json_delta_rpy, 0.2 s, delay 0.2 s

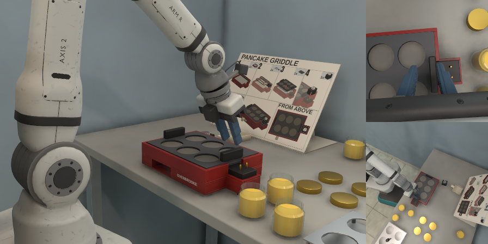R 492 -114 121, 43 -10 -90, -23 -97 -1, 32. Base. Camera -349 -590 414, 78 57 -26, 60 -80 2

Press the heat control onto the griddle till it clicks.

{"arm": {"position": {"x": 31.3, "y": 34.1, "z": -4.6}, "rotation": {"roll": -0.2, "pitch": 0.1, "yaw": 1.7}, "grip": 0.56}}
